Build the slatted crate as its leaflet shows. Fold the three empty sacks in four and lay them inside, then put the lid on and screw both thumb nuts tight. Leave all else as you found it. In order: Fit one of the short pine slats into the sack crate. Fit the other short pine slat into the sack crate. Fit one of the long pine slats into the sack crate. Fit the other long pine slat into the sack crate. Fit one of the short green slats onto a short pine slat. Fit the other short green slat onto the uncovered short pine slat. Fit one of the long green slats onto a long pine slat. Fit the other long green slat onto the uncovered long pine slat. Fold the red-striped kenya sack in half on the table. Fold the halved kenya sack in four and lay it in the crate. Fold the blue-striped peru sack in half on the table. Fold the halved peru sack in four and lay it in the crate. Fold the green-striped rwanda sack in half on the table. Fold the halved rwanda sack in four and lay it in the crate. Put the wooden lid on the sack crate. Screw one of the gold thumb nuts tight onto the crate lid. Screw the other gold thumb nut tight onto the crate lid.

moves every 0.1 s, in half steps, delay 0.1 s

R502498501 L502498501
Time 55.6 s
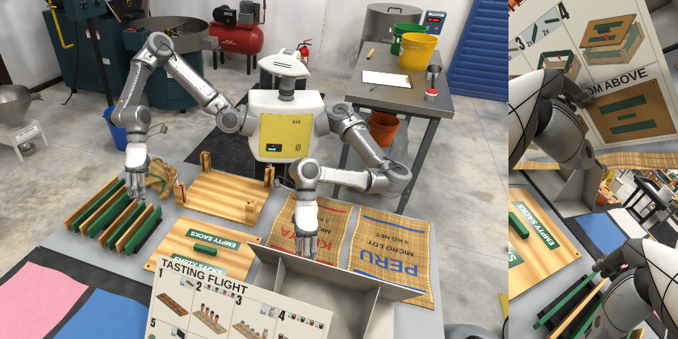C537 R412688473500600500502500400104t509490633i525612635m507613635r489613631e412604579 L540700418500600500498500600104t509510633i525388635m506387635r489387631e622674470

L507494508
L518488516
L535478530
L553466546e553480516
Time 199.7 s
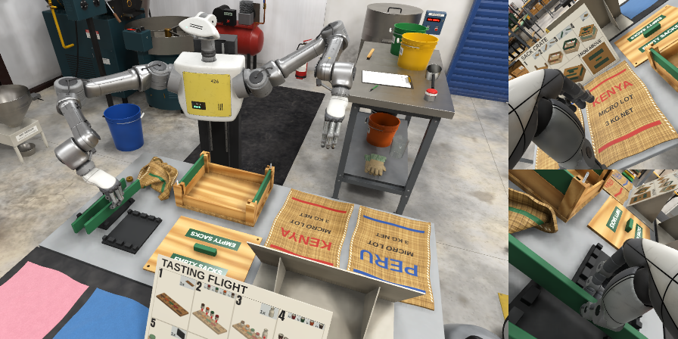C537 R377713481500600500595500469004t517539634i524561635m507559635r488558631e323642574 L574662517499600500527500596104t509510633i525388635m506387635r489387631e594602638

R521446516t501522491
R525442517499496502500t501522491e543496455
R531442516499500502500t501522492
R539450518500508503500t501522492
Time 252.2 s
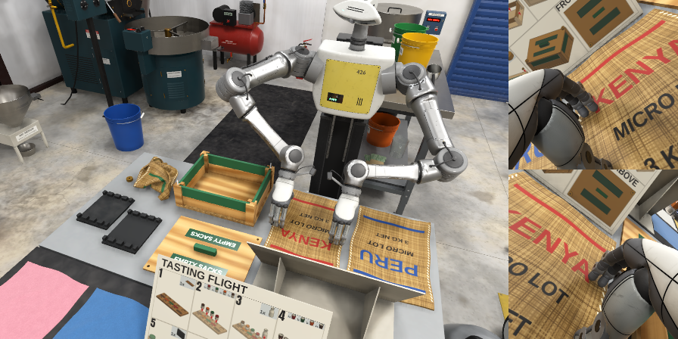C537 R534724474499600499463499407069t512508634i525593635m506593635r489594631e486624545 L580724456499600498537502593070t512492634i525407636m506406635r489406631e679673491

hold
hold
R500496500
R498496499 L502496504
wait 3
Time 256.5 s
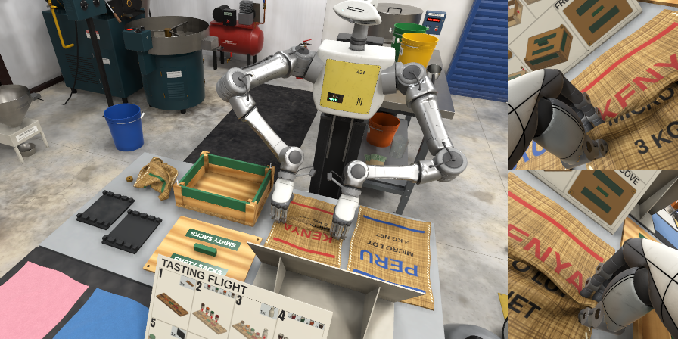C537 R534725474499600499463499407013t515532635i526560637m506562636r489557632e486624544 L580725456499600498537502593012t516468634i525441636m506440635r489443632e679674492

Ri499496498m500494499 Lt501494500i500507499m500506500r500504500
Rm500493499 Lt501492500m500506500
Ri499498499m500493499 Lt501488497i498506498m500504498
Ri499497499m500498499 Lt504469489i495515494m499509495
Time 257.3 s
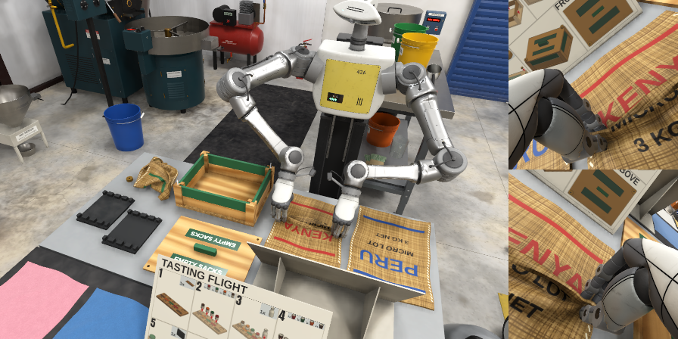C537 R534725474499600499463498407003t516537634i525556635m506557636r489552632e486625544 L580725456499600498537502593002t516464635i525448635m510444636r489448632e679673492

Rt506543476 Lt507450472m496518490
Rt506543476 Lt507450472m497519490
Rt506543476i493473486 Lt507450472
Rt506543476 Lt507450472
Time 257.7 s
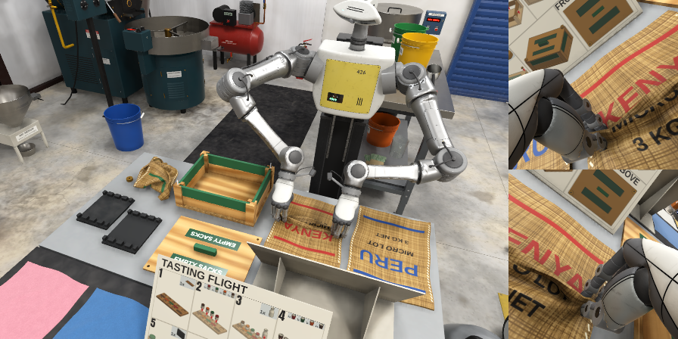C537 R534725474500600499463498407000t517539633i525556636m503555635r489551632e486625544 L580725456499600498537502593002t516464635i525448635m508444637r489448632e679673492

Rt506543476i493472486m502486493 Lt507450473
Rt506543476 Lt507450473
Rt506544475i492472485m500485492 Lt507450473
Rt506544475i492471485m496483491 Lt507450473
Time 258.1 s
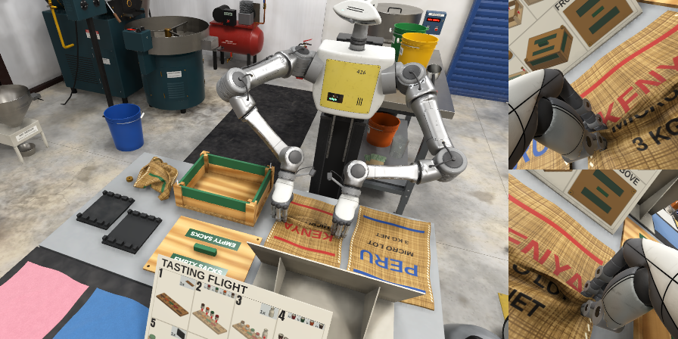C537 R534725474500600498463498407000t517540633i526555636m509556636r489551632e486625544 L580725456499600498537502593002t516464635i525448635m506445637r489448632e679673492

Rt506544475 Lt507450473
Rt506544475 Lt507450472
Rt507545475i491472485m497483491 Lt507450472
Rt507546475 Lt507450472
Rt507546475 Lt507450472
Rt507546474m498482490 Lt507450472
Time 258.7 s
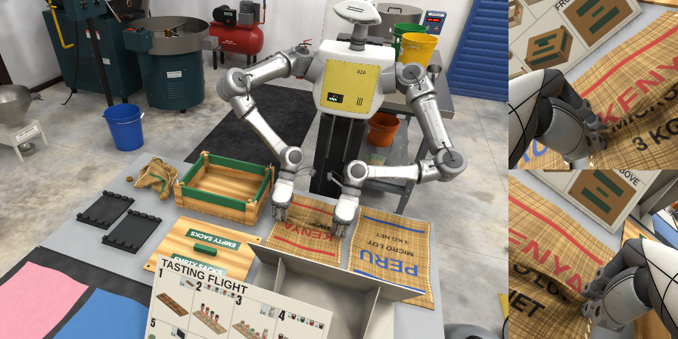C537 R534725474499600498463498407000t517540634i527555636m507555637r489551632e486624544 L580725456499600498537502593002t516464635i525448635m506444637r489448632e679673492

Rt507546474i490471484 Lt507450472
Rt507546474 Lt507450472
Rt507546474 Lt507450472
Rt507546474 Lt507450472
R499498502t507546474 L502498501t507450472
R500492500t507546474 L501492498t507450472
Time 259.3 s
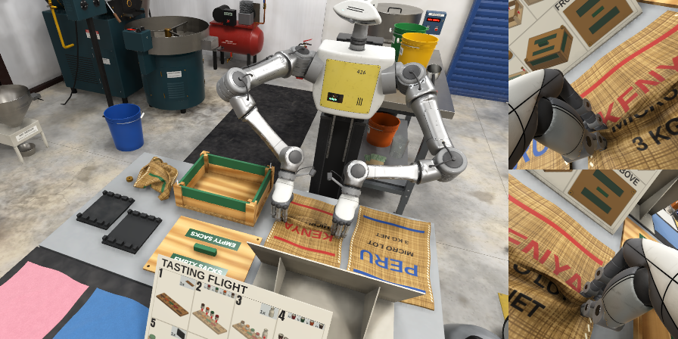C537 R534725474499600499463498407000t517540634i527555636m506555637r489551632e486624544 L580725456499600498537502593002t516464635i525448635m506444637r489448632e679673492

R498480499t507546474 L501482498t507451472e499484492
R497468498t507546474 L500470497t507451472
R497462498t507546474 L500462497t507451472
R498460496t507546474 L501460496t507451472
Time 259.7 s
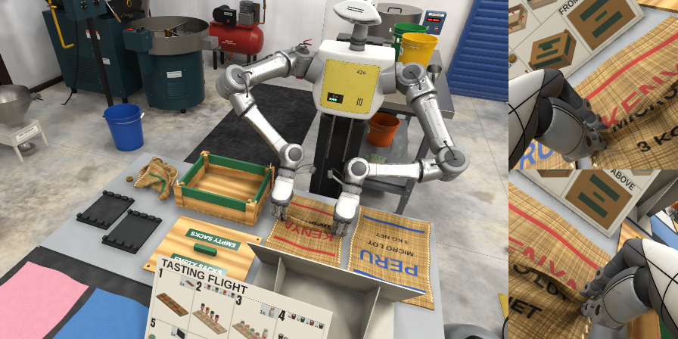C537 R533721473500600499463499407000t517540634i527555636m506555637r489551632e486622545 L580721455499600498537502593001t516463635i525448635m506444637r489448632e679671490

R498458493499500502500t507546474e503468500 L501458493t507451472
R495452486t507546474e502464501 L499454489497500500500t507451472
R493446482497498500500t507546474e503464502 L496446482t507451472
R492440478494498501500t507546474e501462506 L494440478496500502500t507451472
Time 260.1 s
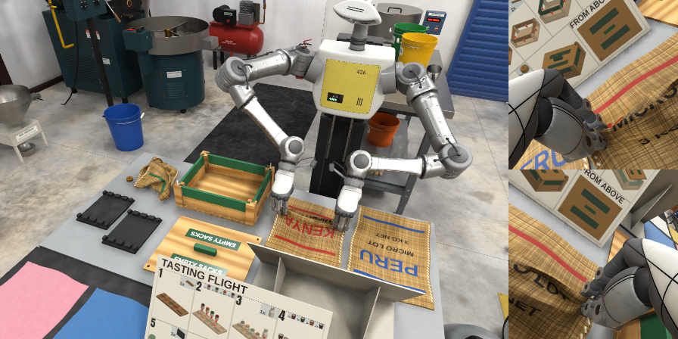C537 R533712470499600498463498407000t517540634i527555636m506556637r489551632e485615545 L580712453499600497537503593001t516463635i525448635m506444637r489448632e679667488

R490438474493498502500t507546474e506462502 L493436477496498502500t507451472
R491436473t507546474e506464502 L491436475494498501500t507451472
R489436471496500502500t507546474e505466504 L491436473494498501500t507451472
R490438470493500502500t507546473e505470504 L492438471493500502500t507451472
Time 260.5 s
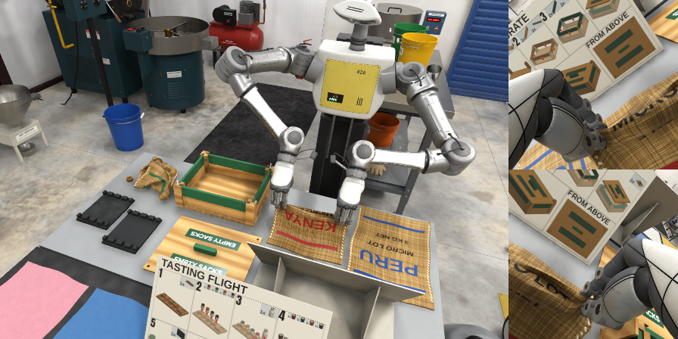C537 R531699464498600494464494407000t517540634i527555636m506556637r489551632e486606547 L578699447498600494536506593001t516463635i525448635m506444637r489448632e677660485

R487440467493498502500t507545473e510470500 L490440470493500502500t507451472
R487442465493498502500t507545473 L490442467493498502500t507451472
R487444462492498504500t507545473 L490442464493498502500t507451472
R488446460492498504500t507545474 L488444463493498502500t507451472
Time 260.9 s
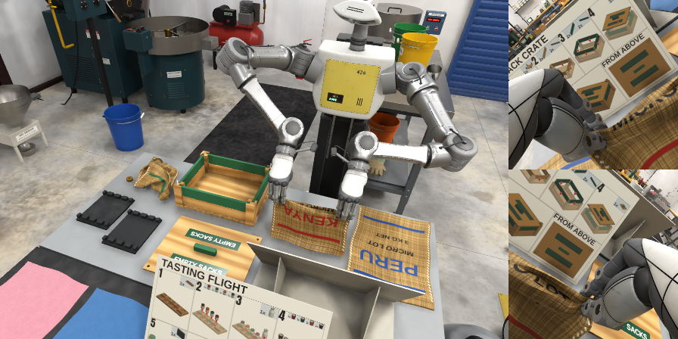C537 R528687457497599490465489407000t517541634i527556636m506556637r489551632e487599548 L575687440496599490534511593001t516463635i525448635m506444637r489448632e674653482

R488448460493498502500t507545474 L488448463493498502500t507451472
R487452465493500502500t507545474 L490452464492498504500t507451472e482470491
R490462474495500504500t507545474 L492460474t507451473
R495474484496500502500t507545474 L497474485496500502500t507451473
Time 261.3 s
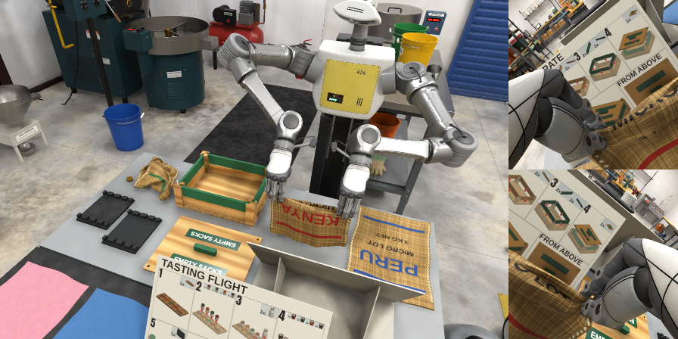C537 R525677448495599485466484407000t517541634i527556636m506556637r489551632e488596548 L572676432495599485533516593001t516463635i525448635m506444637r489448632e671647481

R498486493t507545474 L499486494t507451473
Rt507545474 Lt507451473
Rt507545474 Lt507451473
Rt507545474 Lt507451473
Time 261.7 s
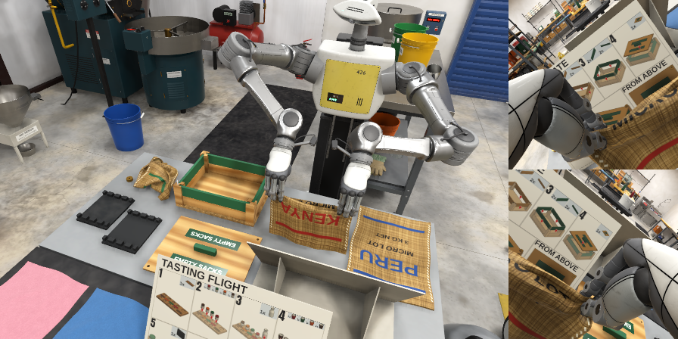C537 R524674446494599484466483407000t517541634i527556636m506556637r489551632e489594548 L572674430494599484533517593001t516463635i525447635m506444637r489448632e670645480

Rt507545474 Lt507451473
Rt507545474 Lt507451473
Rt507545474 Lt507451473
Rt507545474 Lt507451473
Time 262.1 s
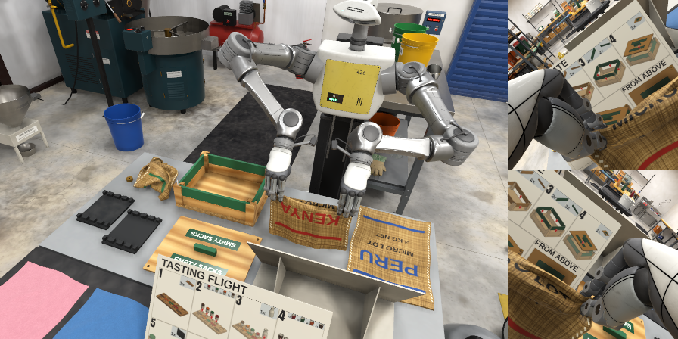C537 R524674446494599484466483407000t517541634i527556636m506556637r489551632e489594548 L572674430494598484533517593001t516463635i525447635m506444637r489448632e670645480

Rt507545474 Lt507451473
Rt507545474 Lt507451473
Rt507545474 Lt507451473
Rt507545474 Lt507451472
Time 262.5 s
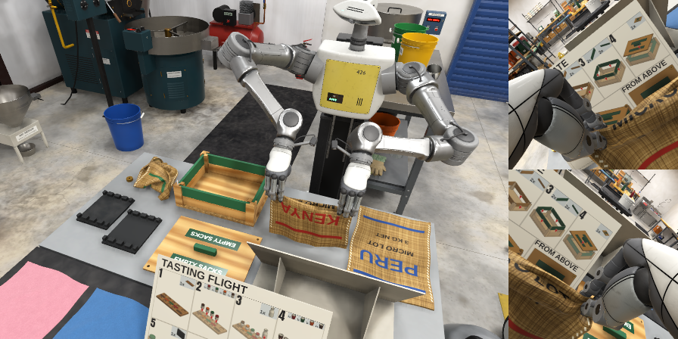C537 R524674446494599484466483407000t517541634i527556636m506556637r489551632e489594548 L572674430494598484533517593001t516463635i525447635m506444638r489448632e670645480

Rt507545474 Lt507451472
Rt507545474 Lt507451473
Rt507545474 Lt507451473
Rt507545474 Lt507451473
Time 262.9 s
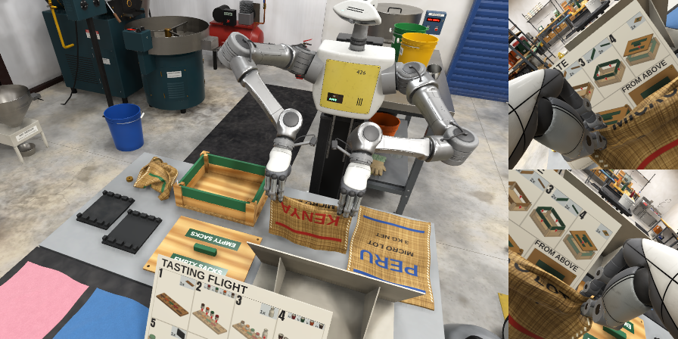C537 R524674446494599484466483407000t517541634i527556636m506556637r489551632e489594548 L572674430494598484533517593001t516463635i525447635m506444638r489448632e670645480

Rt507545474 Lt507451472
Rt507545474 Lt507451472
Rt507545474 Lt507451472
Rt507545474 Lt507451473
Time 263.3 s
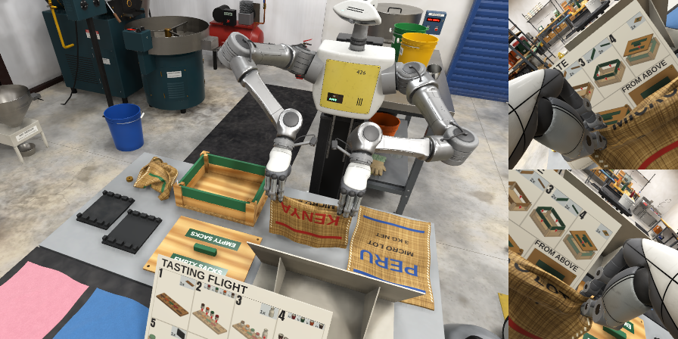C537 R524674446494599484466483407000t517541634i527556636m506556637r489551632e489594548 L572674430494598484533517593001t516463635i525447635m506444638r489448632e670645480

Rt507545474 Lt507451473
Rt507545474 Lt507451473
Rt507545474 Lt507451472
Rt507545474 Lt507451472
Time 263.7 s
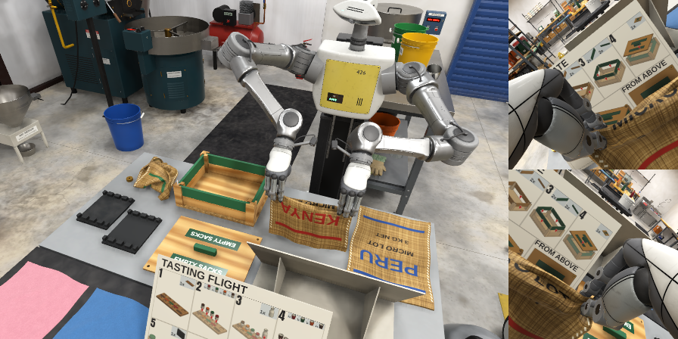C537 R524674446494599484466483407000t517541634i527556636m506556637r489551632e489594548 L572674430494598484533517593001t516463635i525447635m506444638r489448632e670645480

Rt507545474 Lt507451472
Rt507545474 Lt507451473
Rt507545474 Lt507451473
Rt507545474 Lt507451472
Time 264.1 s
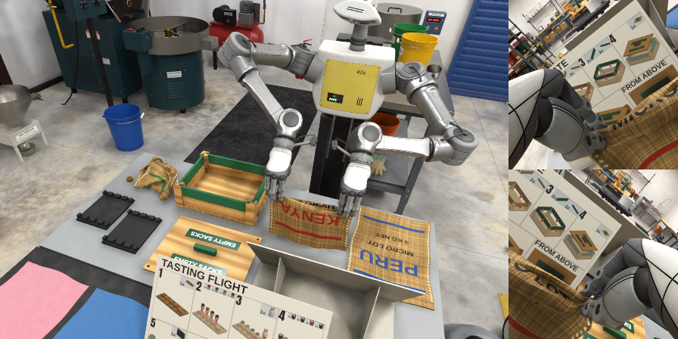C537 R524674446494599484466483407000t517541634i527556636m506556637r489551632e489594548 L572674430494598484533517593001t516462635i525447635m506444638r489448632e670645480

Rt507545474 Lt507451472
Rt507545474 Lt507451472
Rt507545474 Lt507451473
Rt507545474 Lt507451473
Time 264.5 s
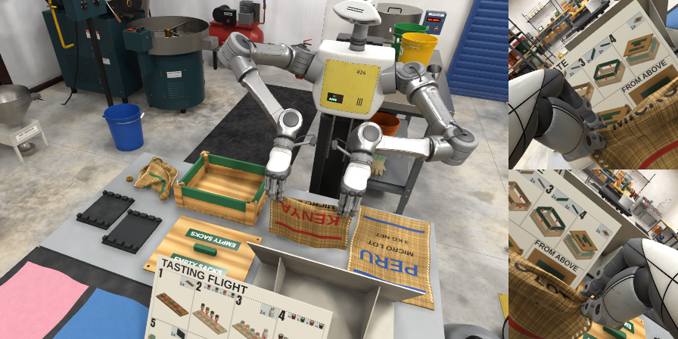C537 R524674446494599484466483407000t517541634i527556636m506556637r489551632e489594548 L572674430494598484533517593001t516462635i525447635m506444638r489448632e670645480

Rt507545474 Lt507451472
R502504504499498502500t507545474 L504506505t507451472
R504514508t507545474e501508496 L503514510497500500500t507451472
R505530516497498500500t507545474 L505528516496498502500t507451473
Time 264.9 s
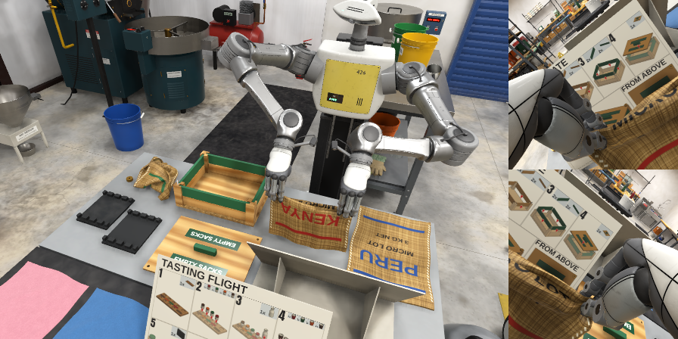C537 R524675446494598484467482407000t517541634i527556636m506556637r489551632e489595548 L572675430494598484533517593001t516462635i525447635m506444638r489448632e670645480

R507540521494498501500t507545474 L509538525496498502500t507451473
R508546526493498502500t507545474 L511546531494498501500t507451473
R510546533493498502500t507545474 L511546534493498502500t507451473
R512544540493500502500t507545474e485538503 L513544538493500502500t507451473
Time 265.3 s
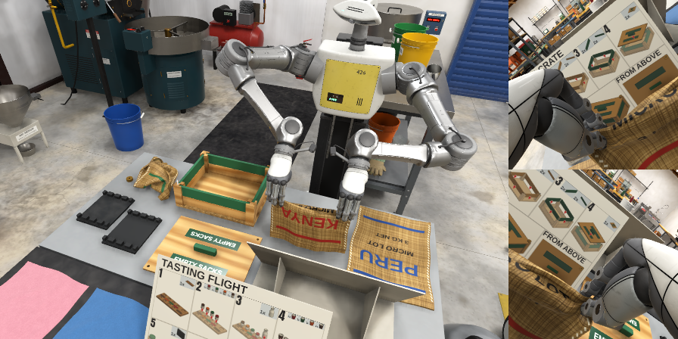C537 R526683450493598480468479407000t517541634i527556636m506556637r489551632e486601548 L573682434493598480532521593001t516462635i525447635m506444638r489448632e673652482

R514542544493500502500t507545474e488536503 L515542542493500502500t507451473
R514540544493500502500t507545474e488540503 L517540543493500502500t507451473
R514542544492500501500t506545474e488542503 L515542542493500502500t507451473
R513542543492500501500t506545474 L515542542493500502500t507452473
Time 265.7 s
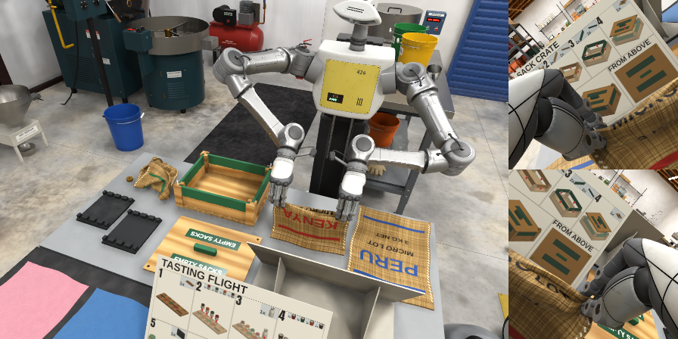C537 R529693459491596475469473409000t517541634i527556636m506556637r489551632e483608549 L577693444491596474531527591000t516462635i525447635m506444638r489448632e677660485

R514542544493500502500t506545474 L514542544493500502500t507452473
R514540544493500502500t506545474 L516540545493500502500t507452473e515534517
R516538545493500502500t506545474 L516538545493500502500t507452473e515530517
R516538545493500502500t506545474 L517538543493500502500t507452473
